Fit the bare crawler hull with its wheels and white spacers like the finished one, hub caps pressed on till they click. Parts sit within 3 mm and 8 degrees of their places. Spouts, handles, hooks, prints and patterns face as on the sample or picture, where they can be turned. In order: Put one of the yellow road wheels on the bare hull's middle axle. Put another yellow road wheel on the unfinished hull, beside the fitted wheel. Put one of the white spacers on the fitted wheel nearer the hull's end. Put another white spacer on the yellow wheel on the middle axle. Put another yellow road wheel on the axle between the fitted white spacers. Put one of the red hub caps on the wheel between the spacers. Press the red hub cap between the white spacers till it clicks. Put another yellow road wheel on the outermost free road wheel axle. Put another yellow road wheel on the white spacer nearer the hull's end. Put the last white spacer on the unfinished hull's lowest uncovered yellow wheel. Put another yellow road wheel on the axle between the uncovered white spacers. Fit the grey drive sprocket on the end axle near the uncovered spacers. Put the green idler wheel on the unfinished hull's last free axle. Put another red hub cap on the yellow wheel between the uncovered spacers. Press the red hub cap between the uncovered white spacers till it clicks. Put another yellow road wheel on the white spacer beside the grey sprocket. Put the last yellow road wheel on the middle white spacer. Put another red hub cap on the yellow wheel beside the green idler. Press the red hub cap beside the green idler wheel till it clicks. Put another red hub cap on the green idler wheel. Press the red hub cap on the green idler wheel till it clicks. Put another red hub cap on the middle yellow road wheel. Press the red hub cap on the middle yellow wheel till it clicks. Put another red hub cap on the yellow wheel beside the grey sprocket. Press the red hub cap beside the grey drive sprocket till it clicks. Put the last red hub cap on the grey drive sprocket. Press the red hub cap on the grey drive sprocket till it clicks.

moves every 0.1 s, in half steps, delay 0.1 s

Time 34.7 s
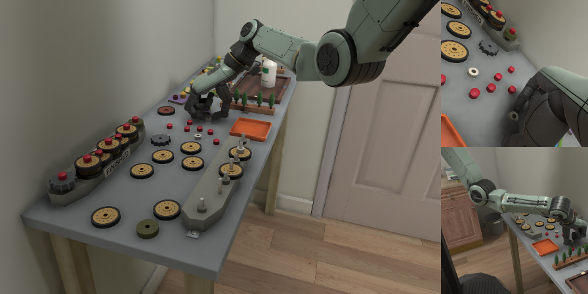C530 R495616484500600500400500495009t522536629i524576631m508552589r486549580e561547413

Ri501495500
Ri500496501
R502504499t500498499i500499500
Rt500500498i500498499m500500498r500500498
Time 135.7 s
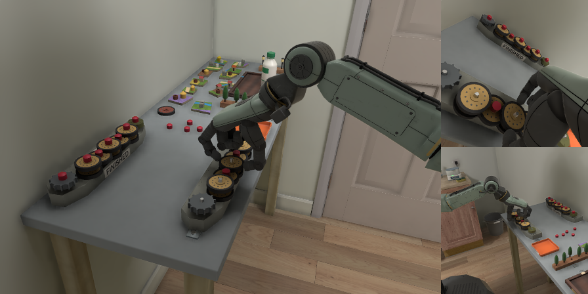C530 R510604409500600500411500545032t520521633i522591632m508553576r487551568e607560349

Rt500499502i499501502m500500501r500500501
R500492500t502498501i499502504m500499506r500498505
R500484500t500499500m500498509r500499506
R498478504t501499500m500498509r500499506
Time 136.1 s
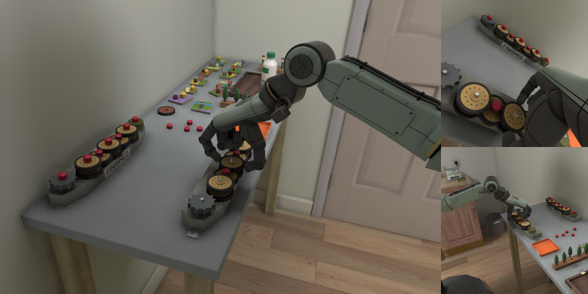C530 R510603409500600500411500545034t520520636i521593635m508553578r487551569e607560349

R497476512500504500500m500500507r500499506
R493478535500514500500m500501505r500499505
R488482558500522500500t501502496i501498497r500499505
R482488580500530500500t501506493i501495494
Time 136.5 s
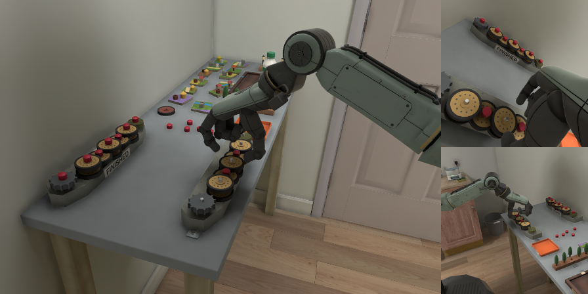C530 R509598415500600500414500552035t521519636i521594637m508552588r487549578e602560352

R479496593500536500500t501509494i501492494
R479500597500538500500t501510497i501490497
R481500599502538499500t501508499i502490499
R481502599503538500500i501495500
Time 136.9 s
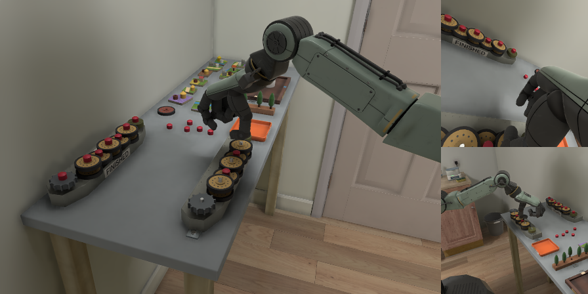C530 R505597432500600499428501570023t522527629i522586631m508552589r487549580e594559360

R479506597503538500500t500503500i500495500
R478522595502538499500t500501500i500496500
R481536589503536500500
R486538565503526500500t500502500
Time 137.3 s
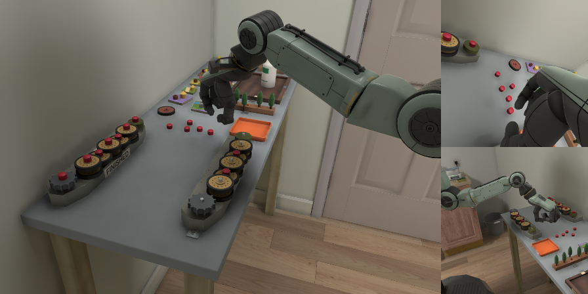C530 R500600456500600499455501589013t522533629i523577631m508552589r487549580e579553375

R490530540503516500500t500501500
R496516518503508500500t500502499i500497499m500500499r500500498
R500506503i500500501m500500501r500499500
Ri500499500
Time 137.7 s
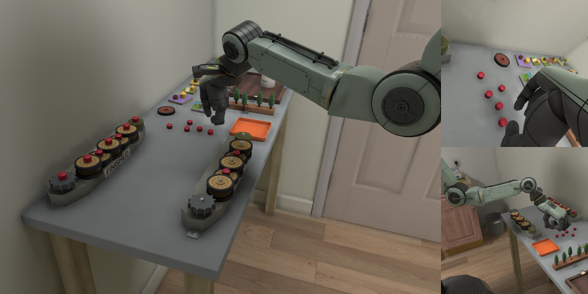C530 R499606464500600500465500593010t522535629i524575630m508552589r487549579e576551378

Rt500501500i500501500r500500501
R500504500
R498522501i500501500
R498542501
